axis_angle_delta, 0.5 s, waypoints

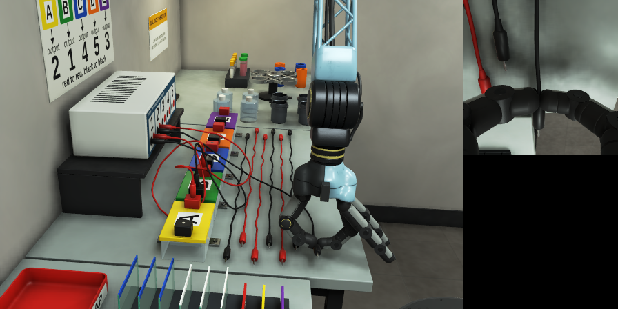R 395 462 29, -2 10 -99, -96 -28 0, 0, tips 0 -13 156, 30 126 155, 0 8 158, -30 126 156. Base. Camera 214 1235 550, 39 -83 -39, -90 -44 2

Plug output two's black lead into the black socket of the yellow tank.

position: 4.4 1.3 11.6; rotation: -0.21 -0.73 0.66 30.9; thumb: 0.0 1.4 -0.9; index: 0.0 0.1 0.0; middle: 0.0 -2.3 -1.7; ring: 0.0 0.0 0.0
base: 0.0 0.0 0.0
